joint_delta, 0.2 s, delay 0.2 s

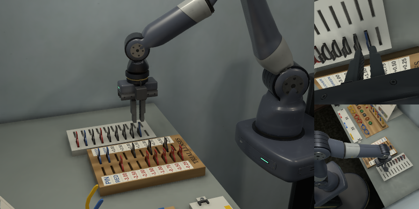R joints 18 34 88 0 58 -103, 488 -142 80, 0 0 -100, -100 9 0, 13. Torso joints 456. Camera 872 856 609, -37 -83 -41, -91 41 0

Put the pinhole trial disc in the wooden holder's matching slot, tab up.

R506504509498489495500
